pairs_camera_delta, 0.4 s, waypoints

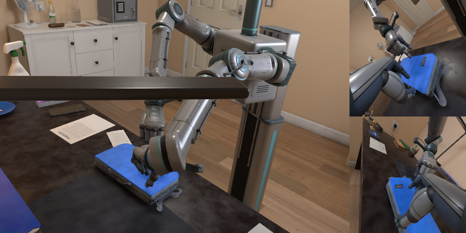R -56 102 910, -5 96 29, 2 29 -96, 50, tips 15 0 122, 16 95 121, 7 36 87, -9 31 78, -19 32 71. L -74 164 778, -30 78 55, 16 61 -78, 11, tips 15 -26 122, 15 -69 123, 6 -36 87, -9 -31 78, -19 -32 71. Camera 1328, 6 -89 -44

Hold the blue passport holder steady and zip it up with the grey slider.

R: position x=-72 y=+10 z=-23 rotation rx=+8.8 ry=+4.6 rz=+2.2 grip=+1 thumb thumb_x=+0 thumb_y=+0 thumb_z=+0 index index_x=+0 index_y=+1 index_z=+0 ring ring_x=+0 ring_y=+0 ring_z=-1 little little_x=+1 little_y=+0 little_z=+0 | L: position x=+48 y=-1 z=+6 rotation rx=-11.3 ry=+14.9 rz=+19.6 grip=-1 thumb thumb_x=+0 thumb_y=+0 thumb_z=+0 index index_x=+0 index_y=+0 index_z=+0 middle middle_x=+0 middle_y=-1 middle_z=+0 ring ring_x=+0 ring_y=+0 ring_z=+0 little little_x=+0 little_y=+0 little_z=+0
